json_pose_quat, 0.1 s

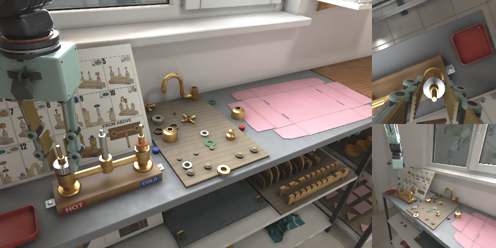R 615 618 900, 0 0 -100, 49 87 0, 38. Camera 109 617 1303, 71 -42 -56, -48 -87 5
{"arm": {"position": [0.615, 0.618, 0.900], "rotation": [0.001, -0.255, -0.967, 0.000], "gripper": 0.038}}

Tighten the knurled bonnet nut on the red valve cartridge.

{"arm": {"position": [0.615, 0.618, 0.901], "rotation": [0.001, -0.427, -0.904, 0.000], "gripper": 0.028}}
